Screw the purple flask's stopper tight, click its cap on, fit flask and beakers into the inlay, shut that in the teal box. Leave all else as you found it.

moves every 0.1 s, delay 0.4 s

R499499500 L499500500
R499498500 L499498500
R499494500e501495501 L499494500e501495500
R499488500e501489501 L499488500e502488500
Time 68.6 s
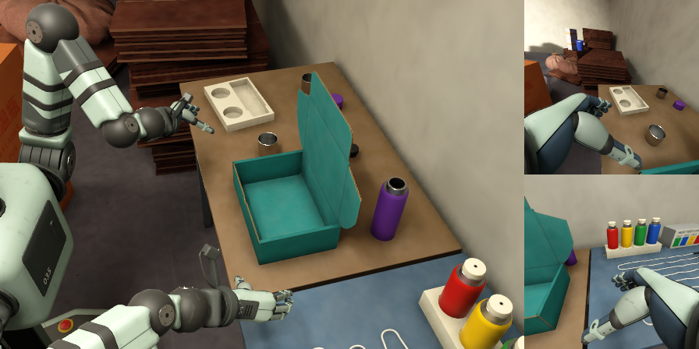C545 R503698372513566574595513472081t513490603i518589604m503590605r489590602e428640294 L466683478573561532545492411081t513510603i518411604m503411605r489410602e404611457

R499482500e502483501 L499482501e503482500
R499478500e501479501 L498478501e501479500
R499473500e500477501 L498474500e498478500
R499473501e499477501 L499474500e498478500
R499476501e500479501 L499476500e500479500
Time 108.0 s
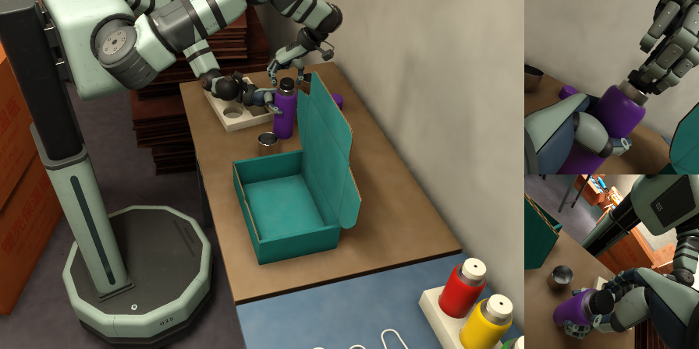C545 R519687526500600500402500482050t513508604i520571606m505570605r492534555e495604496 L521708523554507416416500446042t513488604i518433604m503434604r489432602e438668590

Rt500501499i499498499m500498499
Rt501520495i498491497m500492496r500500499
Rt503536488i498484496m499485494r500500497
Rt505542482i498480494m499482492
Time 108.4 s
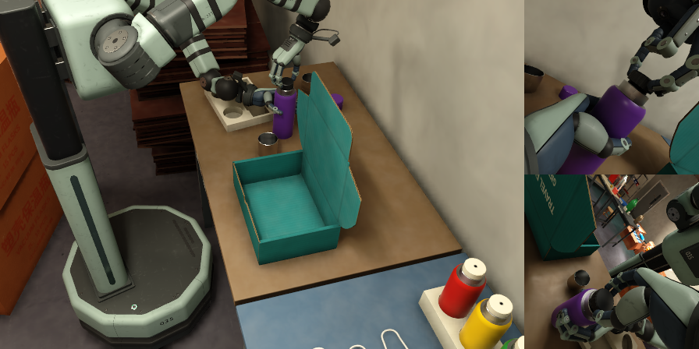C545 R519686527500600500419500441033t513515605i521561606m505560606r492534555e491605504 L520708524554507416416500446042t513488604i518433604m504434604r489431602e438668590

R498501499m499482492
Rt505541481i497478492m500480491r500500498
Rr500500498
R499501499r500500498
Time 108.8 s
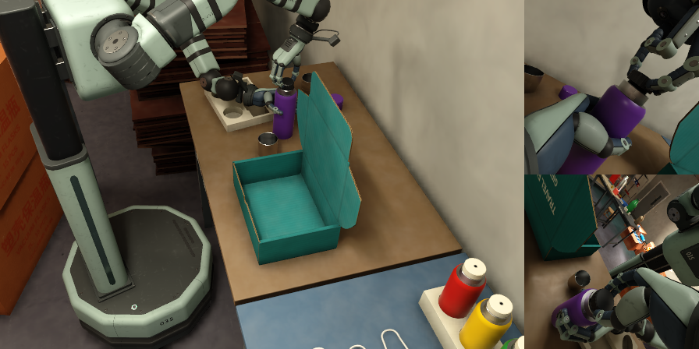C545 R519687526500600500419500441030t513517604i520560605m505559605r492534554e491605504 L520708524554507416416500446042t513488604i518433604m504434604r489432602e438668590

hold
R499501499500501500500t504540482i496479493m498480492r500500498
R499501499500516500500t504539483m498481492
R499501499500537500500
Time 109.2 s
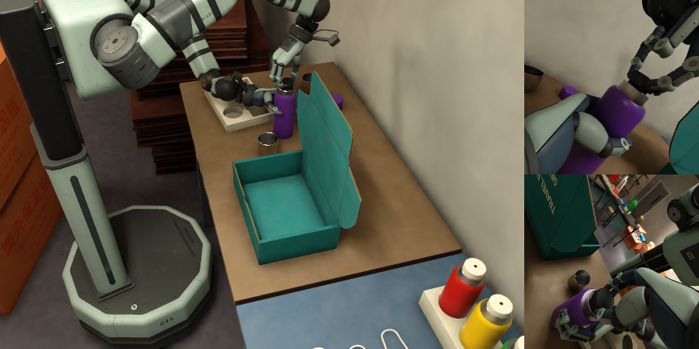C545 R519687526500600500419500441030t513517604i521560605m507559605r492534551e491605504 L520708523554507416416500446042t513488604i518433604m504434604r489431602e438669590

R500500498500550500500t506537484i497480494r500501498
R500500497500554500500m499481493
R499500498501556500500
R499500499501556500500r500501499
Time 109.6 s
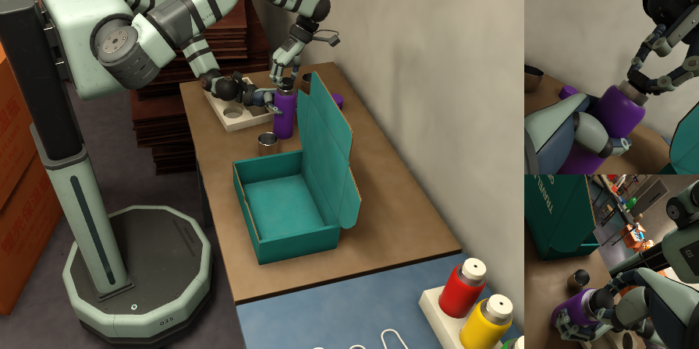C545 R519687527500600500411500455030t511517604i520560605m506559605r492534549e494605499 L520708524554507416416500446042t513488604i518433604m504433604r489431602e438669590

R500500500500555500500e501484457
R500500499500555500500t506536485i498481494m499482493
R500499498500554500500
R499499498500555500500
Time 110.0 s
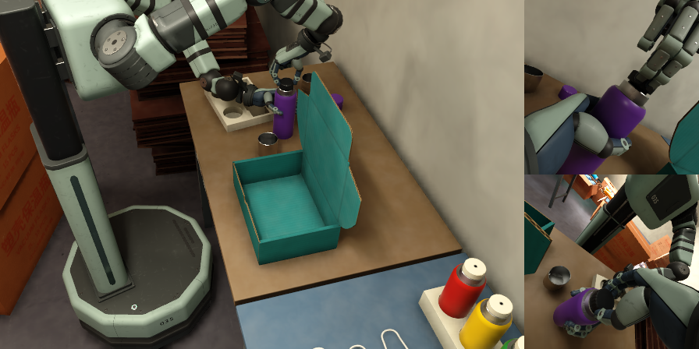C545 R519687526500600500404500529030t512517604i520560605m506559605r492535547e498599481 L520708523554507416416500446042t513488604i518433604m504434604r489431602e438668590

R499499499500555499500t506535486i496482494
R499499499499555499500t506534487i496482495
R498499499499554500500m498483493
R498499500500555500500
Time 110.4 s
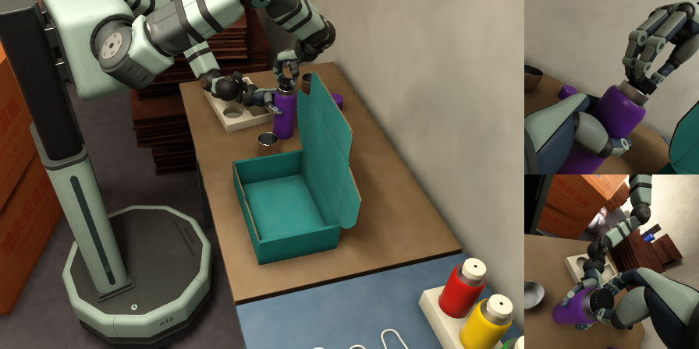C545 R519687526499600500452499588030t512517604i522559605m506560605r492536547e496592465 L520708523554507416416500446042t513488604i518433604m504433604r489431602e438669590

R498499500500552500500
R498499500500550500500e488486533
R498499500500548500500e487489543
R498499500500548500500
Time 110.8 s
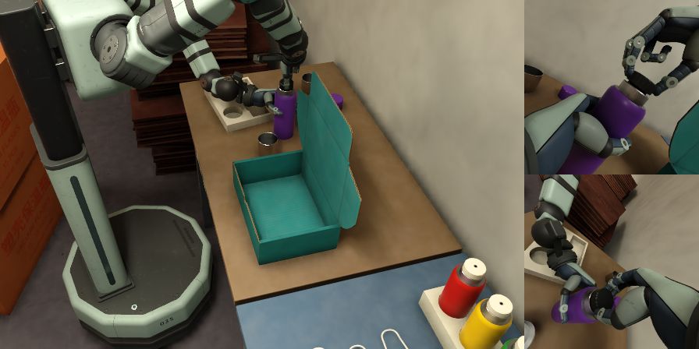C545 R519687526499600500528500596030t513517604i520560605m505559605r492536547e491585462 L521708523554507416416500446042t513488604i518433604m504433605r489431602e438669590

R498499501499549500500
R498499501499551500500
R498499501500553499500t503534486i498480494
R498499500500555499500
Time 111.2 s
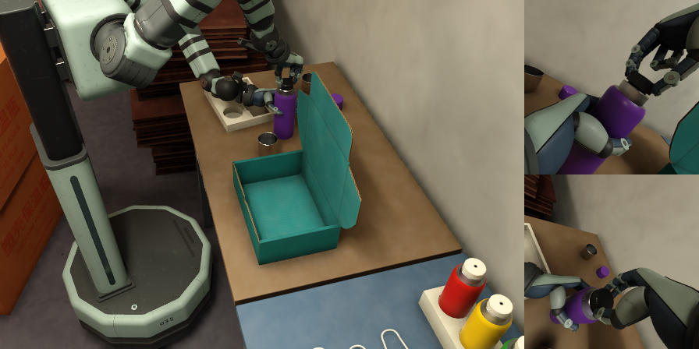C545 R519687526499600500584501554030t514518604i520560606m504559605r492536547e485580478 L521708523554507416416500446042t513488604i518433604m504433605r489431602e438669590

R498499500500550500500t501525492i498486496m501488496e498521531
R499499499500531500500t501508499i499496499m500496499
R499499499t501500500i499500500m499500500
Rt501499500i500501500m499500500
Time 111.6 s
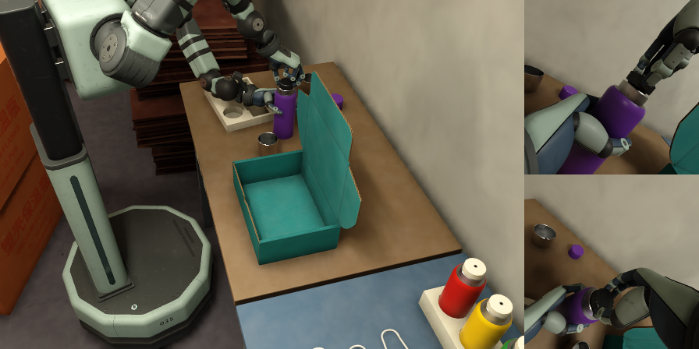C545 R519687526499600500599501483030t514518604i521560606m504559605r492536547e477583500 L520708524554507416416500446042t513488604i518433604m504433605r489431602e438669590

Ri500501500m500500499
Rt501500500i500501500m500501500
Rt501497500i500503500m500503500
Rt500493499i499506499m500507499r500499503
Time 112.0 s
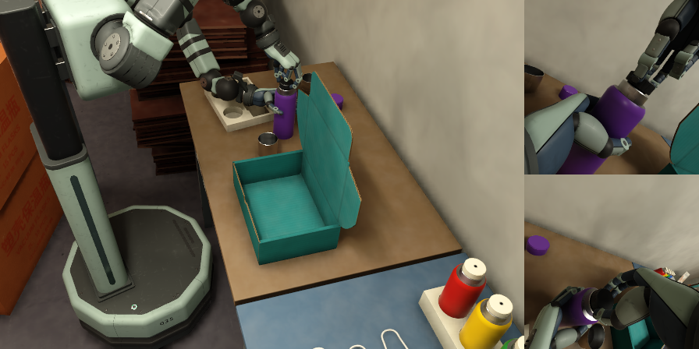C545 R519687526499600501586501448033t514516605i520562606m504560606r492536547e477586504 L521708524554507416416500446042t513488604i518433604m504433605r489431602e438669590

Rt499492499i499509499m501510499r500498505
Rt499494500i500507500m501508500r500498505
Rt499498500i500502500m501503500r500499505
Rr500500504 Lr502508499
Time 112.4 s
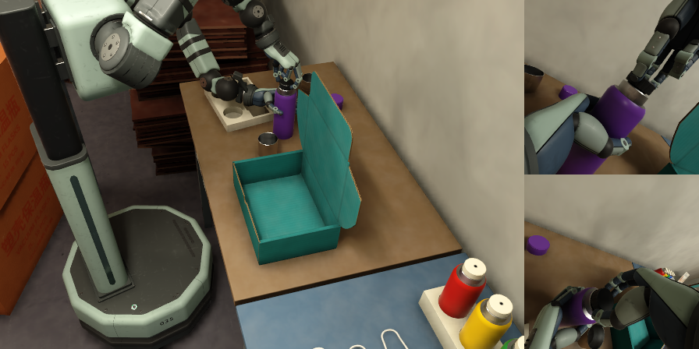C545 R519687526499600500586501449040t514513604i520566606m504564605r492535547e477586504 L520708524554507416416500446042t513488604i518433604m504433604r489431602e438669590

hold
hold
hold
hold
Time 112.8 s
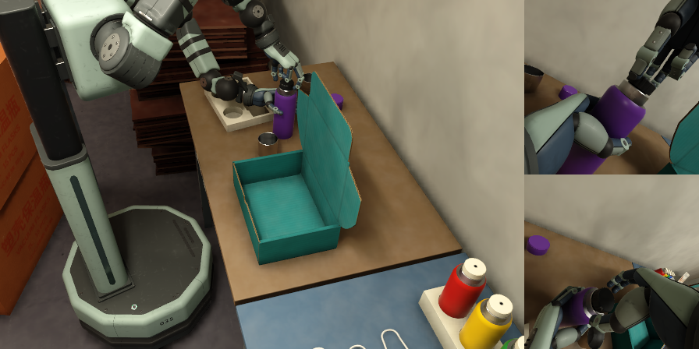C545 R519687526499600500586501449051t513507604i520571605m505571605r492533554e477586504 L520708524554507416416500446042t513488604i518433604m504433604r489431602e438668590

R499499499500496500500
R500499499500477500500
R500499499500457499500
R499499499500448499500
R499499499500447500500
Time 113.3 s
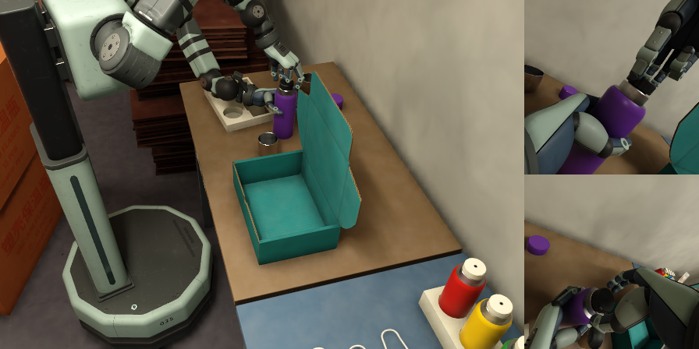C545 R519687526499600500587501451051t513508604i520571605m505571605r492534555e477586504 L521708524554507416416500446042t513488604i518433604m504433605r490431602e438668590

R499499499500447500500e516493451
R500500499500449499500e508493463
R500499499500449499500e506498471
R499498500499448499500
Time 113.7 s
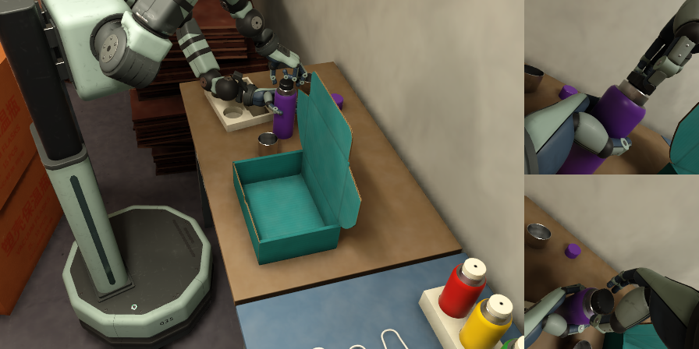C545 R519687526499600500599501517051t513508604i520571605m505571605r492534555e481580489 L520708524554507416416500446042t513488604i518433604m504433604r490431602e438668590

R500498500499447500500
R500500499500447500500
R500500500500446500500
R498499501500448500500
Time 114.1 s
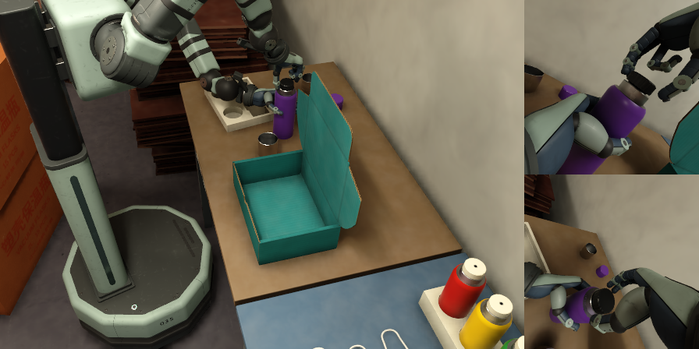C545 R519687526500600499561501579051t513508604i520571605m505571605r492534555e484579474 L520708523554507416416500446042t513488604i518433604m504433605r490431602e438669590

R498499500500465500500
R498500500500486500500
hold
R498499500
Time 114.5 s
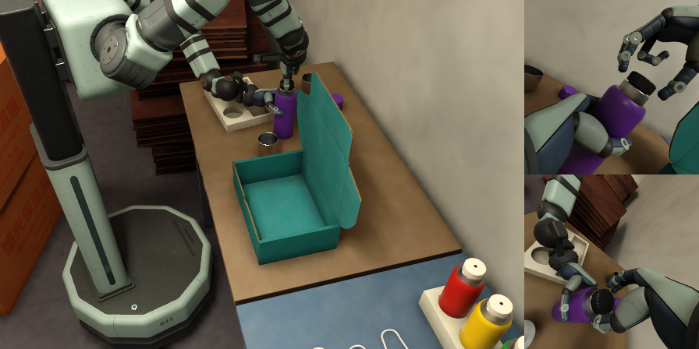C545 R519687526500600500489500599051t513508604i520571605m505571605r492534555e492587469 L521708523554507416416500446042t513488604i518433604m504433604r490431602e438668590

hold
hold
R499499501500479499500
R498499501500457499500
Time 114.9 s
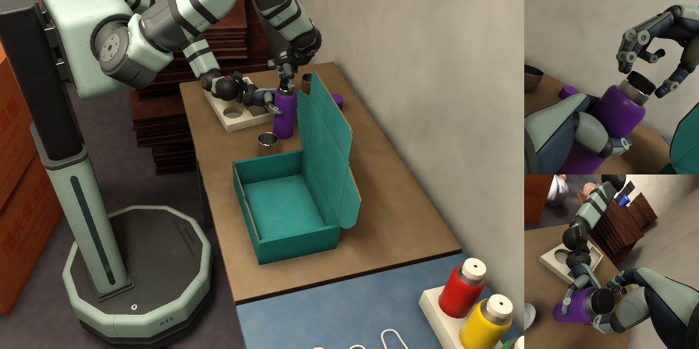C545 R519687526500600500476500597051t513508604i520571605m505571605r492534555e493588469 L520708523554507416416500446042t513488604i518433604m504433604r490432602e438668590

R499500501499446500500
R499500501499445500500
R498500500499446500500
R497500499500447500500
R497500499500447500500
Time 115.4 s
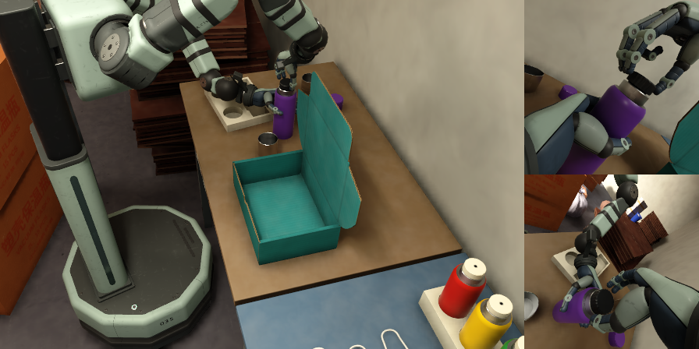C545 R519687526501600500441500581051t513508604i520571605m505571605r492534555e496594476 L520708523554507416416500446042t513488604i518433604m504434604r490432602e438668590

R497500500500447500500t499503500i500498500m500499500
R497500500499447499500t499506500i500494500m500495500
R498499500499450499500t500510500i500491500m500492500
R498499500499468500500t500511500i500489500m500489500
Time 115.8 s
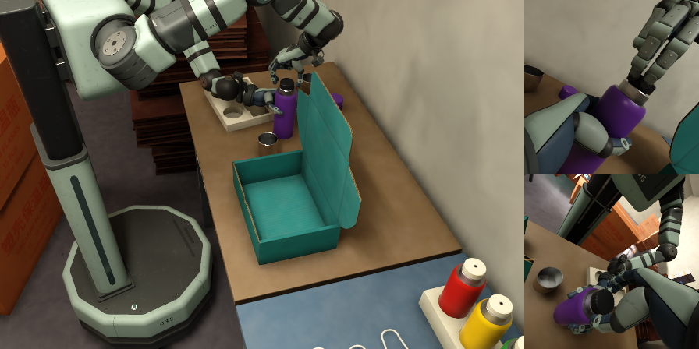C545 R519687526500600501401500515051t513508604i520571605m505571605r492534555e498604490 L521708523554507416416500446042t513488604i518433604m504433604r490432602e438668590

R498500499500488500500t500511500i500490500m500489500
Rt500506499i500498499m500499499
Rt502522494i499492498m500494497r500500498
Rt504537485i498484495m500487494
